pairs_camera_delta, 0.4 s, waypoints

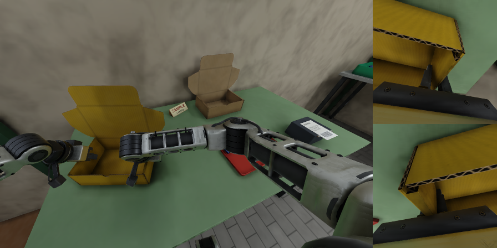R -144 145 521, -1 40 92, -100 1 -1, 9. L -386 133 504, 0 35 94, -100 3 -1, 15. Base. Head -12 41. Camera 1254, 0 -75 -66

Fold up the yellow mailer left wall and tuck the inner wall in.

R: position x=+1 y=+3 z=+2 rotation rx=+0.1 ry=-1.0 rz=-0.9 grip=-9 | L: position x=-6 y=+26 z=+25 rotation rx=-0.8 ry=-1.1 rz=+0.0 grip=-6 | base forward=+0 left=+0 turn_left=+0.0 | head pan=-0.1 tilt=+0.0
